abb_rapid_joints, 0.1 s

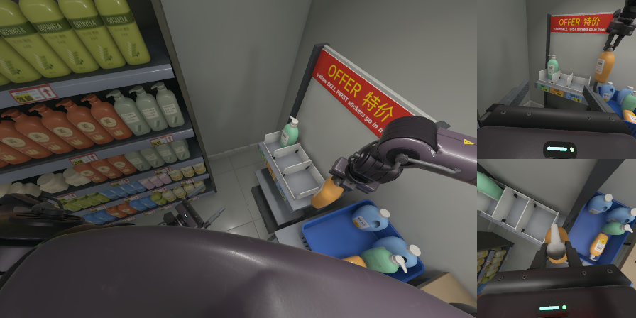R joints 106 65 -114 129 -80 -21 2, 419 -287 526, 29 -18 -94, -47 -88 2, 34. L joints 16 63 -111 108 72 20 -138, 308 151 434, 81 -59 0, -59 -81 0, 110. Torso joints 922. Base. Camera 124 12 1020, 54 10 -84, 19 -98 0
T_ROB_R: MoveAbsJ [106.4,64.6,-114.1,129.4,-80.0,-20.6,1.6], vmax, fine, tool0;
T_ROB_R: g_MoveTo 34.4;
T_ROB_L: MoveAbsJ [16.3,62.6,-110.6,108.1,72.1,20.1,-138.0], vmax, fine, tool0;
T_ROB_L: g_MoveTo 110.0;
Set_torso [921.8];
Set_base [0.0,0.0,0.0];

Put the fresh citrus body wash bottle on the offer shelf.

T_ROB_R: MoveAbsJ [111.0,56.1,-115.4,125.5,-76.8,-15.8,-4.2], vmax, fine, tool0;
T_ROB_R: g_MoveTo 0.0;
T_ROB_L: MoveAbsJ [16.2,62.4,-110.6,107.9,72.2,20.2,-138.0], vmax, fine, tool0;
Set_torso [922.8];
Set_base [0.2,0.1,0.0];
